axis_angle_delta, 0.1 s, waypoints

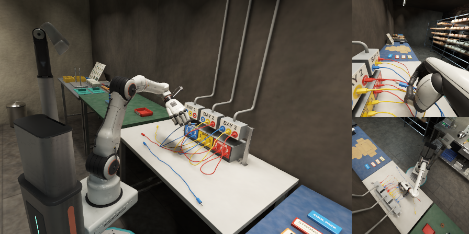R 594 -150 202, 26 -48 -84, -71 -68 17, 0, tips 25 55 155, 26 76 157, 9 62 100, -14 58 89, -30 56 81. Base. Camera -457 -654 686, 81 47 -35, 52 -85 9

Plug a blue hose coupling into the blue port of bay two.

position: 7.1 0.1 0.9; rotation: -0.14 0.10 0.99 13.7; thumb: 0.0 0.4 -0.2; index: 0.1 -0.4 -0.2; middle: 0.0 0.0 0.0; ring: 0.0 0.0 0.0; little: 0.0 0.0 -0.1
base: 0.1 0.0 0.0
